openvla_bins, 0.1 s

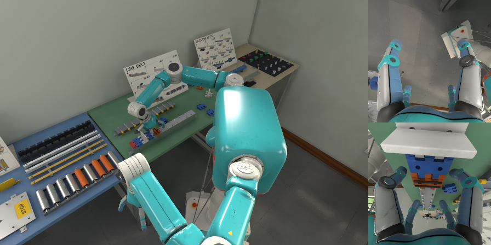R -156 31 1214, 34 43 83, -3 -88 47, 88, tips 0 -63 123, 57 0 123, 0 39 123, -38 0 123. L -138 278 714, -2 72 70, -17 -69 70, 126, tips 0 73 123, 73 0 123, 0 -73 123, -73 0 123. Base. Camera 951, 2 -72 -70

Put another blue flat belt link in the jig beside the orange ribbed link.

128 128 128 128 128 128 203 128 130 128 128 128 128 128 128 128 126 128 128 128 128 128 128 128 128 255 128 128 128 128 128 128 128 128 128 128 128 128 128 128 128
